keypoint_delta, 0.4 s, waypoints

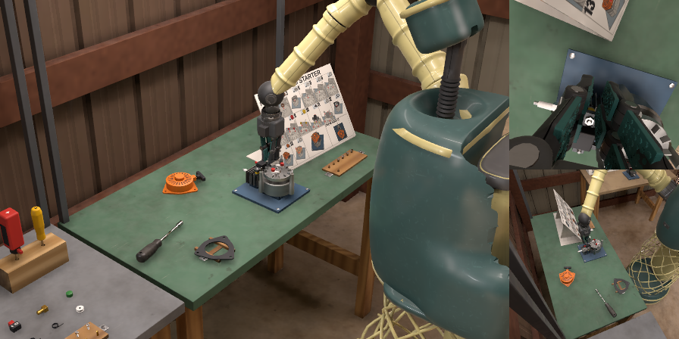R 59 1174 2115, 1 100 0, 77 -1 -63, 14. Base. Camera 1279, 0 50 86, 100 0 0

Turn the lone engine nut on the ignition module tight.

R501499503503500496496500502 B500500501
